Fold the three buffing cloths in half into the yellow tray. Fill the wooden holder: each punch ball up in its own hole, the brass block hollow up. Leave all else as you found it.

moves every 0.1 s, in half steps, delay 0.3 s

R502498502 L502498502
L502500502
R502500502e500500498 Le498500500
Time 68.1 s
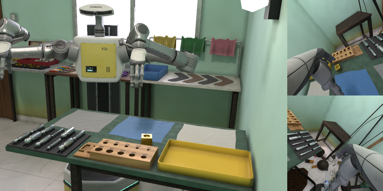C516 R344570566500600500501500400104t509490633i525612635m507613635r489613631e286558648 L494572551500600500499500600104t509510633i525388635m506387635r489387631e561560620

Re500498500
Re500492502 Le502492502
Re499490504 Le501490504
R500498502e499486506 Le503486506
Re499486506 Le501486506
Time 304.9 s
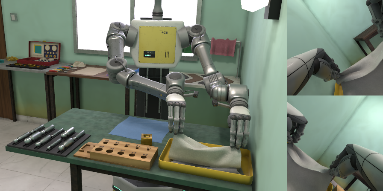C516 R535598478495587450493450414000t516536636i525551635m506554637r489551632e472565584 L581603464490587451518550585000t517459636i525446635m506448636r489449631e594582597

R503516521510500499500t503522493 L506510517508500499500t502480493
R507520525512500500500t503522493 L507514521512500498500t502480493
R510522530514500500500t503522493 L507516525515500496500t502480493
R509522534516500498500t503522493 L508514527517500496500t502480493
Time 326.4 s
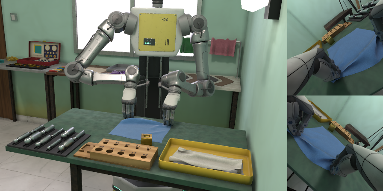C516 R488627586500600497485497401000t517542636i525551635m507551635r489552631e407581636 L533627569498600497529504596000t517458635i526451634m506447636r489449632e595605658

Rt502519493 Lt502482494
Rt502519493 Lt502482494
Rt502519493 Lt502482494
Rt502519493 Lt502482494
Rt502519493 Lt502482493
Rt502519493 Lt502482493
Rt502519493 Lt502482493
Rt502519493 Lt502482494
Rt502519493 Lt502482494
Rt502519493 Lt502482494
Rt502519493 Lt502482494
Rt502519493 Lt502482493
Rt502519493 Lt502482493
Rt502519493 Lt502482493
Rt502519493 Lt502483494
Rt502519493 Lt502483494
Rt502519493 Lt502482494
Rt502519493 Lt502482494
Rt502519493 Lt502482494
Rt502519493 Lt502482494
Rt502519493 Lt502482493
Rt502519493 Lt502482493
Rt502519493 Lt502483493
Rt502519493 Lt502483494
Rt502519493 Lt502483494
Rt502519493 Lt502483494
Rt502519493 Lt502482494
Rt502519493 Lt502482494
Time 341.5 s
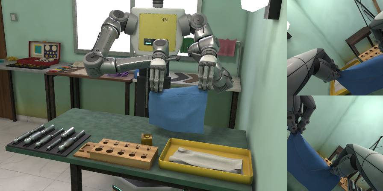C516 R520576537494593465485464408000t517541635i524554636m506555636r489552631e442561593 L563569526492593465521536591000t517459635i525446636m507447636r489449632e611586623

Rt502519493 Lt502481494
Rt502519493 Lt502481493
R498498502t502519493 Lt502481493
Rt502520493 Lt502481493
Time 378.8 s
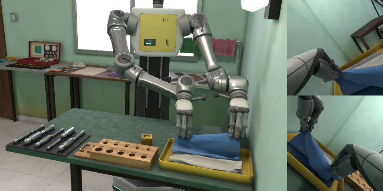C516 R546614501494594466486465407000t517541635i524553635m506555636r489551631e479561592 L586602481491591459518542589000t517459635i526447635m507447636r489449632e600579611

R495510479494500501500t502519494 L486496470492500501500t502480493
R497506481t502519493 L486498470492500501500t502480493
R495506481496500499500t502519493 L486500472494500501500t502480493
R496504483496500499500t502519493e532486502 L489502478494500501500t502480493
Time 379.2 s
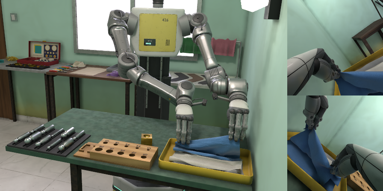C516 R546617496494593464486463408000t517540635i524553635m506555636r489552631e484561593 L583601475490588454518547586000t517459635i526447635m507447636r489449632e596576606

R494502487496500499500t502519493e526486502 L490500482494498501500t502480493
R495500491t502519493e520488501 L493500489t502480493
R497498495498500500500t502519493e518492501 L493498493496500499500t502480493
Rt502519494e514496502 L494498497t502480493
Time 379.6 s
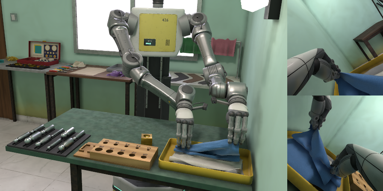C516 R545619492494592461486461409000t517540635i524553635m506555636r489552631e489559594 L581602468489586450518551584000t517459635i526447635m507447636r489449632e593571602

Rt502520494 Lt502480493
Rt502520493 Lt502480493
R495498503t502519493 Lt502480493
R495498503t502519493 L497496504t502480493
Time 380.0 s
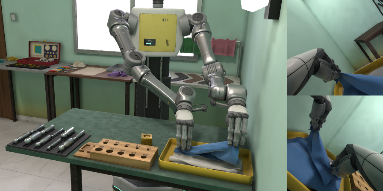C516 R545619490494591460486459410000t517540635i524553635m506555636r489552631e491558593 L580602465489585448517553583000t517459635i526447635m507447636r489449632e591569600

Rt502519493 Lt502480493
Rt502519493 Lt502480493
Rt502519493 Lt502480493
Rt502519493 Lt502480493
R495496505t502519493 Lt502480493
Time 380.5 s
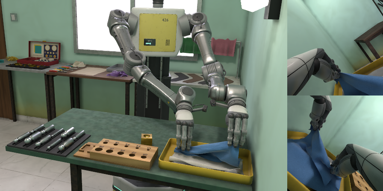C516 R545619490494591460486459410000t517541635i524554636m506555636r489552631e491558594 L580602465489585448517553583000t517459635i526447635m507447636r489449632e591569600

Rt502519493 Lt502480493
Rt502519494 Lt502480493
R497498506t502519494 Lt502480493
Rt502519493 Lt502480493
Rt502519493 Lt502480493
Rt502519493 Lt502480493
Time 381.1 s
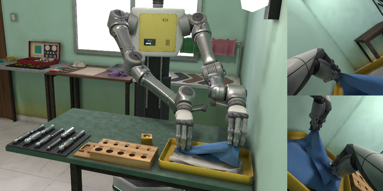C516 R545619490494591460486459410000t517540635i524553635m506555636r489552631e490558593 L580602465489585448517553583000t517459635i526447635m507447636r489449632e591569600

Rt502519493 Lt502480493
Rt502519493 Lt502480493
R497496504t502519493 Lt502480493
Rt502519494 Lt502480493
Rt502519494 Lt502480493
Rt502519493 Lt502480493
Rt502519493 Lt502480493
Rt502519493 Lt502480493
Rt502519493 Lt502480493
Rt502519493 Lt502480493
Rt502519493 Lt502480493
Rt502519494 Lt502480493
Rt502519494 Lt502480493
Rt502519493 Lt502480493
Rt502519493 Lt502480493
Rt502519493 Lt502480493
Rt502519493 Lt502480493
Rt502519493 Lt502480493
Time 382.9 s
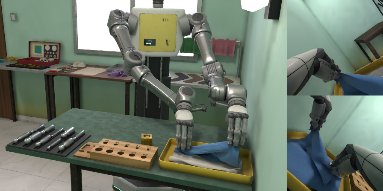C516 R545619490494591460486459410000t517540635i524553635m506555636r489552631e490558593 L580602465489585448517553583000t517459635i526447635m507447636r489449632e591569600

Rt502519493 Lt502480493
Rt502519494 Lt502480493
Rt502519494 Lt502480493
Rt502519494 Lt502480493
Rt502519493 Lt502480493
Rt502519493 Lt502480493
Rt502519493 Lt502480493
Rt502519493 Lt502480493
Rt502519493 Lt502480493
Rt502519493 Lt502480493
Rt502519493 Lt502480493
Rt502519494 Lt502480493
Rt502519494 Lt502480493
Rt502519493 Lt502480493
Rt502519493 Lt502480493
Rt502519493 Lt502480493
Rt502519493 Lt502480493
Rt502519493 Lt502480493
Rt502519493 Lt502480493
Rt502519494 Lt502480493
Rt502519494 Lt502480493
Rt502519493 Lt502480493
Rt502519493 Lt502480493
Rt502519493 Lt502480493
Rt502519493 Lt502480493
Rt502519493 Lt502480493
Rt502519493 Lt502480493
Rt502519494 Lt502480493
Rt502519494 Lt502480493
Rt502519494 Lt502480493
Rt502519493 Lt502480493
Rt502519493 Lt502480493
Rt502519493 Lt502480493
R495492503t502519493 L499494506t502480493
R495486503498500500500t502519493 L501490506t502480493
R494478501t502519493e491486489 L503488510t502480493
R494474501496500499500t502519493e488480484 L504484513502500500500t502480493
R492468501496500501500t502519494 L506480515t502480493
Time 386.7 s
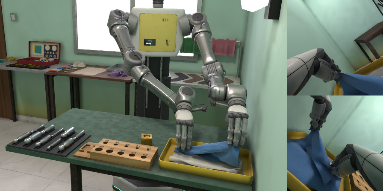C516 R545619490494591460486459410000t517541635i524553635m506555636r489552631e490558593 L580602465489585448517553583000t517459635i526447635m507447636r489449632e591569600

R495466503t502520494 L508476515t502480493
R494460503496500501500t502520493 L509474521502500500500t502480493
R495452503t502519493 L511470524t502480493
R495446505496500501500t502519493 L512462528502500498500t502480493
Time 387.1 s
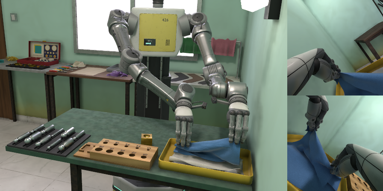C516 R544615489494590458486457411000t517540635i524553635m506555636r489551631e486555590 L581599467489585449517552583000t517459635i526447635m507447636r489449632e593571602

R499442510496500501500t502519493 L511458534t502480493
R500442516496500499500t502519493e478478485 L513456538t502480493
R503442523496500499500t502519493e478476485 L513454538502500500500t502480493
R504444527496500501500t502519493 L513452538t502480493
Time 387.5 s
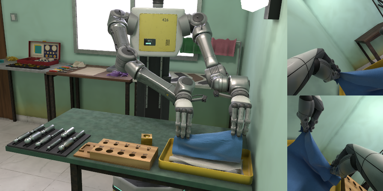C516 R544606490493589455486455412000t517541635i524553636m506555636r489551631e481552587 L584594471489586450517552584000t517459635i526447635m507447636r489449632e597574605

R506444529t502519493 L511452540t502480493
R506444531t502519493 L511452540t502480493
R504444531t502519493 L509452538t502480493
R503446533t502520494e489478490 L505454535502502500500t502480493
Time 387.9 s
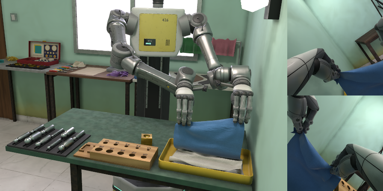C516 R544594493493588452486452413000t517540635i524553635m506555636r489551631e475547584 L587585479490586450517551584000t517459635i526447635m507447636r489449632e602577609

R503448535t502520494 L503452535t502480493
R503456539t502520493e492496499 L503452537t502480493
R504468543t502519493 L500454542t502480493
R498482546501500496500t502519493 L496456546t502480493e503508508
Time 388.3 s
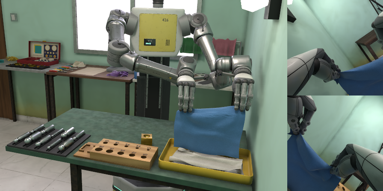C516 R546583499493587452486452414000t517540635i524553635m506555636r489551631e472544582 L589576486489586451517550585000t517459635i526447635m507447636r489449632e606579613

R491492547499500490500t502519493 L491460549t502480493e499510510
R483498548498500484500t502519493 L483464550t502480493e498510512
R481500550497500477500t502519493 L475468551t502480493
R481502550498500473500t502519493 L471472550t502480493
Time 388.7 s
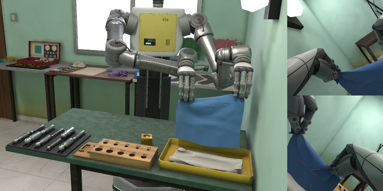C516 R547576507494587452486452414000t517541635i524554636m506555636r489551631e469544582 L590567495489586451518550585000t517459635i526447635m507447636r489449632e609580615

R485502546498500471500t502519493 L470474552t502480493
R488504543498498471500t502519493 L469476550t502480493
R494510542496498469500t502519493 L469478550t502480493
R495518538496498469500t502519493e468540526 L469480546t502480493
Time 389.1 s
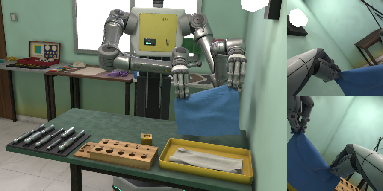C516 R544576517507587451479453414000t517541635i524553636m506555636r489551631e460550585 L586560505489586451518550585000t517459635i526447635m507447636r489449632e608583618

R495526534496498469500t502520493e470540528 L470484542t502480493
R496530530496498471500t502520493e473540531 L473486537t502480493
R497532524495498475500t502520493e477540531 L473488531t502480493
R499530520495498477500t502520493e482536528 L478490527t502480493
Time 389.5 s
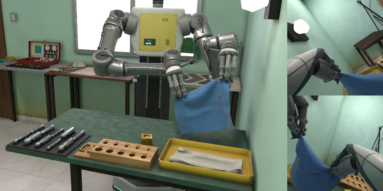C516 R543578525525582449471456415000t517540635i524553635m506554636r489551631e452559590 L580556515489586451518550585000t517459635i526447635m507447636r489449632e607586621

R499526518497498479500t502520493 L481492524t502480493
R500522514496498483500t502520493 L483492520t502480493
R498518512498500486500t502520493 L486494516t502480493
R499516510498500488500t502520493 L488496512t502480493
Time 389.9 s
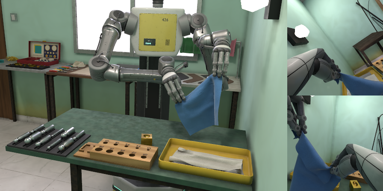C516 R544584530540575447464460416000t517540635i524553635m506554636r489551631e447567596 L575554521489587451518550585000t517459635i526447635m507447636r489449632e604587622

R501510508t502520493 L491496509t502480493
R499506506499498496500t502520493 L495498507t502480493
Rt502520493 Lt502480493
Rt502520493 Lt502480493
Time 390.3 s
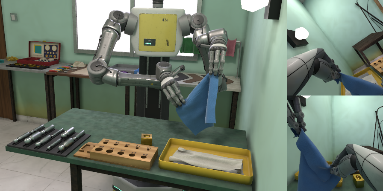C516 R544588532549569446460463416000t517540635i524553635m506554636r489551631e445572601 L572553524489587451518550585000t517459635i526447635m507447636r489449632e603588623

Rt502520493 Lt502480493
Rt502520493 Lt502480493
Rt502520493 Lt502480493
R500498500t502520493 Lt502480493
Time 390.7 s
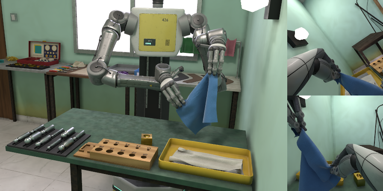C516 R544589533550568446460463416000t517540635i524553635m506554636r489551631e444573602 L572553525489587451518550585000t517459635i526447635m507447636r489449632e603588623

R502498498t502520493 Lt502480493
Rt502520493 Lt502480493
Rt502520493 Lt502480493
Rt502520493 Lt502480493
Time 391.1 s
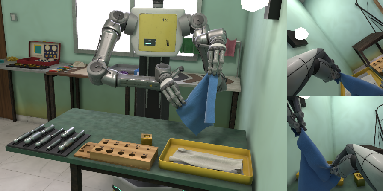C516 R544589533550568446460463416000t517540635i524553635m506554636r489551631e445573602 L572553525489587451518550585000t517459635i526447635m507447636r489449632e603588623

Rt502520493 Lt502480493
Rt502520493 Lt502480493
Rt502520493 Lt502480493
Rt502520493 Lt502480493
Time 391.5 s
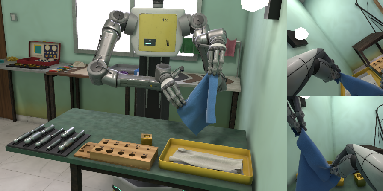C516 R545589532550568446460463416000t517540635i524553635m506554636r489551631e445573601 L572553525489587451518550585000t517459635i526447635m507447636r489449632e603588623

Rt502520493 Lt502480493
Rt502520493 Lt502480493
Rt502520493 Lt502480493
Rt502520493 Lt502480493
